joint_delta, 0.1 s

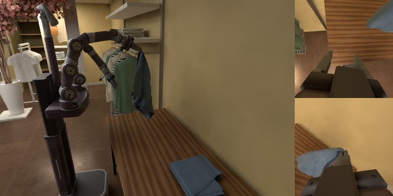R joints -23 12 -3 75 -30 41 -28, 585 -43 746, 87 2 -49, 44 -46 77, 3. L joints 21 -13 33 127 58 15 -81, 379 258 373, 47 -5 -88, -11 -99 0, 70. Torso joints 863. Base. Camera 414 -1397 877, 15 92 -36, 99 -17 -1

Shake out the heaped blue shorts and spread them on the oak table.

R503517498488475497576499 L479452528515681500332497 T501
